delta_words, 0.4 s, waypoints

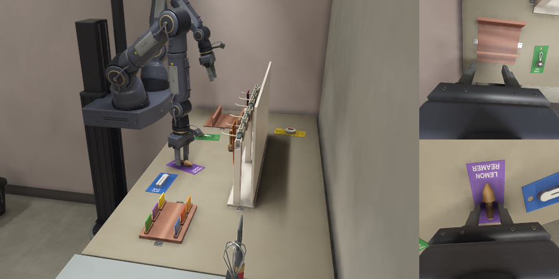R -114 694 1386, 0 100 0, -56 0 -83, 40. L 16 495 1948, 25 97 -6, -21 0 -98, 59. Base. Camera 717, 0 40 92, 100 0 0

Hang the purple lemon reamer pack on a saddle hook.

R down 7 ccw 1 close 6 L right 0 tipaway 0 B500500500
